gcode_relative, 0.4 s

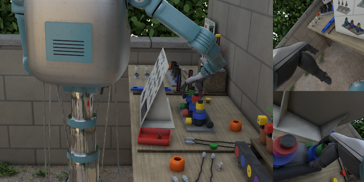R 293 -478 73, 1 0 -100, 43 90 0, 64, tips 15 8 125, 22 87 126, 4 86 126. L 282 -35 94, 0 0 -100, -100 0 0, 96, tips 15 12 123, 21 -106 124, 4 -106 125. Base. Camera -1495 -416 670, 94 11 -31, 13 -99 2

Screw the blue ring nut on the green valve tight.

T1 G91 G1 X0.0 Y0.0 Z0.5 A0.1 B0.0 C47.8 S64.3
T1 M100 (thumb) 0.0 2.1 0.0
T1 M100 (index) 0.1 -3.7 0.1
T1 M100 (middle) 0.1 -2.4 0.0
